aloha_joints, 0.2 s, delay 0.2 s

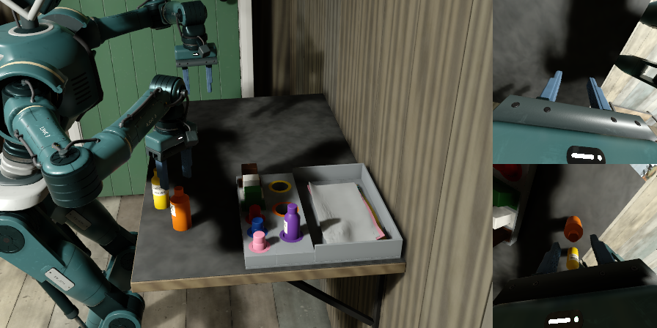R joints 81 68 -75 130 92 -98 -71, 340 -258 953, -1 -1 -100, -73 -68 1, 57. L joints 91 38 -77 111 -84 102 -14, 407 128 1005, 0 0 -100, -100 -4 0, 49. Torso joints 361. Base. Camera 405 -1355 1608, 7 86 -50, 99 -10 -3
[1.590, 0.661, -1.340, 1.940, -1.470, 1.787, -0.236, 0.44, 1.416, 1.184, -1.303, 2.265, 1.613, -1.715, -1.241, 0.52, 0.361, 0.000, 0.000, 0.000]

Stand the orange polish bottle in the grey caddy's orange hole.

[1.590, 0.661, -1.340, 1.940, -1.470, 1.787, -0.236, 0.44, 1.331, 1.194, -1.346, 2.260, 1.512, -1.631, -1.263, 0.52, 0.361, 0.000, 0.000, 0.000]
